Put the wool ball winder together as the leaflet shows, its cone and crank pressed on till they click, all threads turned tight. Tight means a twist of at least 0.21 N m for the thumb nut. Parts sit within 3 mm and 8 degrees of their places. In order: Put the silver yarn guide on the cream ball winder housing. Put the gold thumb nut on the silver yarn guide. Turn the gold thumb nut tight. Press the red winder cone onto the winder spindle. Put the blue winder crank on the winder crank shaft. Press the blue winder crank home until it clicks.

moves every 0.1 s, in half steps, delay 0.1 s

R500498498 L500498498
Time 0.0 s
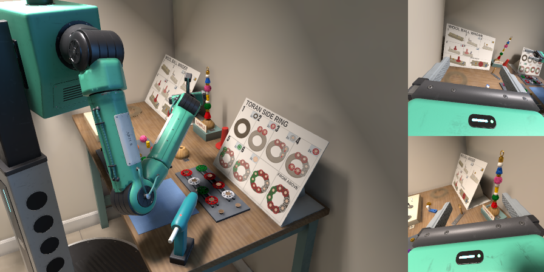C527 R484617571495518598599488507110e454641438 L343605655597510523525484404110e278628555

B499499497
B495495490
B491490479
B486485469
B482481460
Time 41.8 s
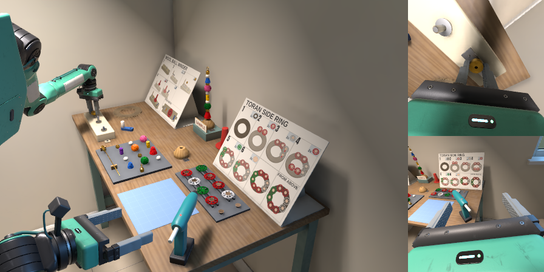C527 R466616385574518565567488427110e343641326 L361670645502600501415501553028e331615556

L493500493499610504500
L493500493499608504500
L493500493501608504500
L493500495501608504500
L493500495501610504500
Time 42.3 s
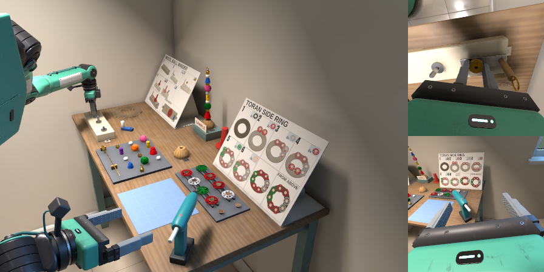C527 R466616385574518565567488427110e343641326 L361670645501600500502500600028e324606560

L492500497502610502500
L492500497502610502500
L492500497502608502500
L492500499502608502500
L494500499502604502514
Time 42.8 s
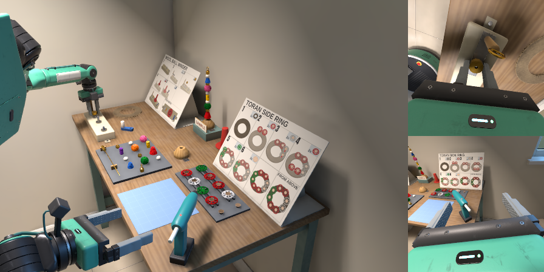C527 R466616385574518565567488427110e343641326 L361670644501600500587500549028e320598563

L494500499502568502500
hold
L498496500502466500500
L500494498502414500500
L500496498500392498500
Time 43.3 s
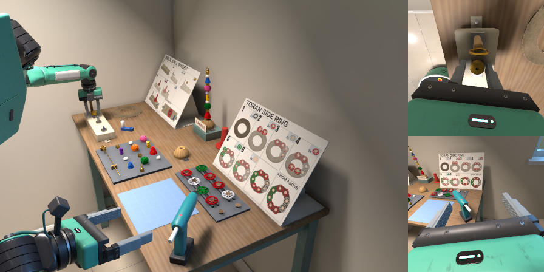C527 R466616385574518565568488427110e343641326 L360670645500600500587500550042e319597563

L500498498500390498500
L498498498500390500500
L498498498498392500500
L500498500498390498500
L500498498500392500500
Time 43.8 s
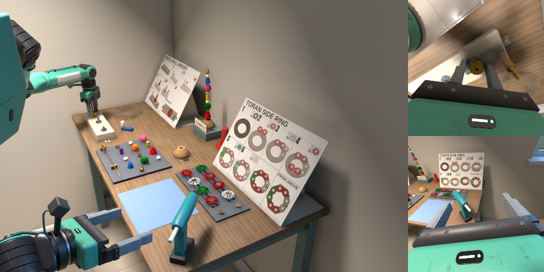C527 R466616385574518565567488427110e343641326 L360670645501600500500500600042e323605560

L498498498500390500500e524536487
L498498498500390500500
L498498498498392500500
L500498500500390500500
L498498500500392500500
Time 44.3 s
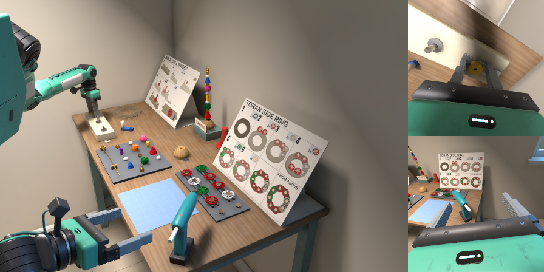C527 R466616385574518565567488427110e343641326 L361670645500600500414500550042e330614557

L498498498500390498500
L498498498500390498500
L498498498500392500500
L498498500498392500500
L500498500500392500500
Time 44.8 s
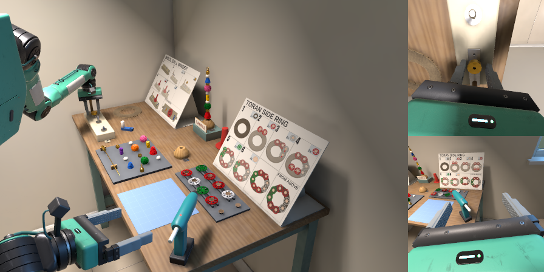C527 R466616385574518565567488427110e343641326 L360670645500600500413500450042e340622554

L500498498500390500500
L498498498500392500500
L498498498500392500500
L498498500500392500500
L498498500500390498500
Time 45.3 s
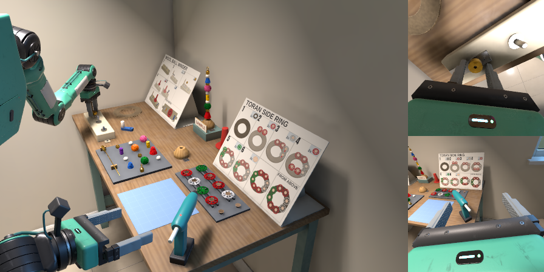C527 R466616385574518565567488427110e343641326 L360670645500600500500500400042e354627553

L498496498500392500500
L498496498500392500500
L498498500500400500500
L498498500500438500500
hold
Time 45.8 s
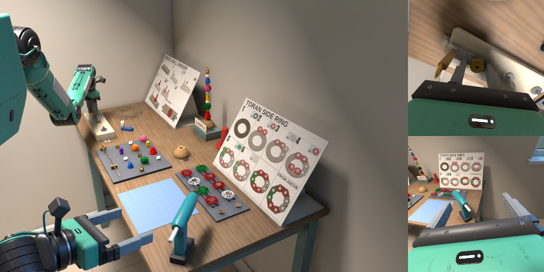C527 R466616385574518565567488427110e343641326 L361670645501600500578500438042e368628553

hold
L498498498
L498498498500508500481e488500498
L500498498500546500500e470500500
L498498500500586502500
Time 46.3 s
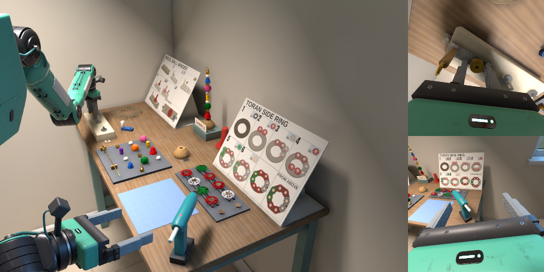C527 R466617385574518565567488427110e343641326 L361670644500600500569500428028e365628553

L496498499502606502500
L498498500502610500500
L498498498502610500492
L498498498502610502500
L499498496502608502500
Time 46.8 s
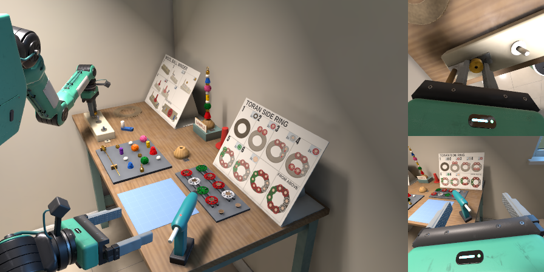C527 R466616385574518565568488427110e343641326 L361670645500600500474500403028e351626553

L499498496500610500500
L499498494500610500500e445478506
L499498494500610502500
L497498493500608502500
L497498491500602502500
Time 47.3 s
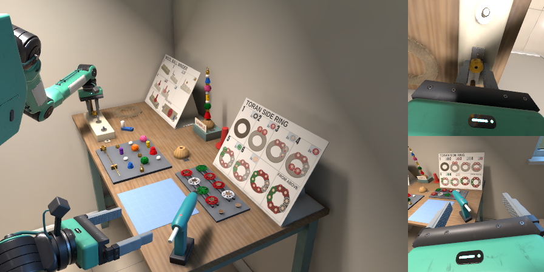C527 R466616385574518565567488427110e343641326 L361671645501600501404501473028e338620555

L497498491500580502500
L495498491498552502500
L495498491498540502500
L495498491498536502500
L495498491498534502500
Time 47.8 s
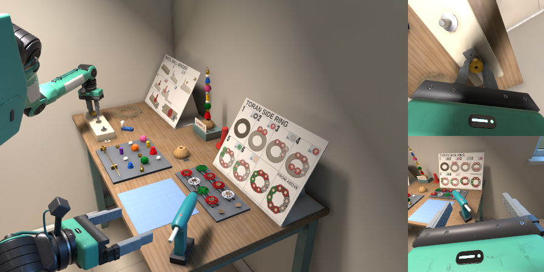C527 R466616385574518565567488427110e343641326 L361671645501600501403501526028e332616556

L493498491498540502500
L493498491499566504500
L493498491499594504500
L493498491499608504500
L493498493499608504500
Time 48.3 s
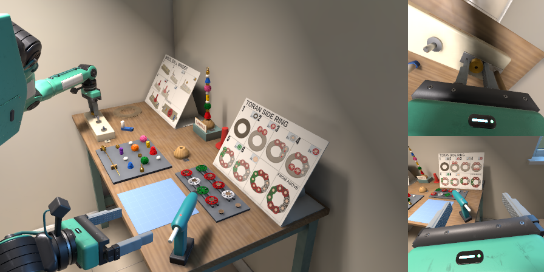C527 R466616385574518565567488427110e343641326 L361671645501600501444500583028e327611558

L491498493499610504500
L491498495501608504500
L491500495501608504500
L493500495501610504500
L492500497502610502500
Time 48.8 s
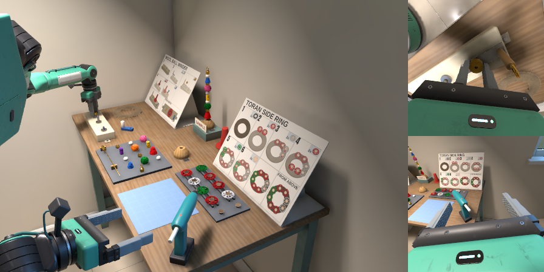C527 R466616385574518565567488427110e343641326 L361671645501600500542500591028e321602562

L492500497502610502500
L492500499502610502500
L492500499502602502514
L494498499502566502500
hold
